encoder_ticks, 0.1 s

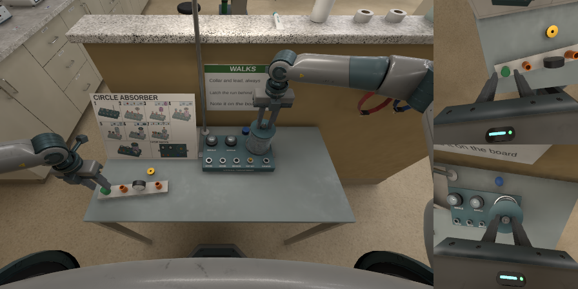R joints 85 37 -98 99 -96 79 -116, 615 -189 186, 0 0 -100, -2 -100 0, 34. L joints 70 78 -105 121 -114 63 -131, 398 449 79, 0 0 -100, 0 -100 0, 46. Torso joints 835. Base. Head 0 55. Camera 128 2 749, 57 0 -82, 0 -100 0
3012,2466,930,3172,953,2949,730,34,2842,2938,855,3428,755,2768,562,46,835,0,0,2048,2049,2673

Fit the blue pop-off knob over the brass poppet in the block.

3043,2478,945,3200,980,2980,744,34,2842,2938,855,3429,755,2768,562,46,835,0,0,2048,2050,2673
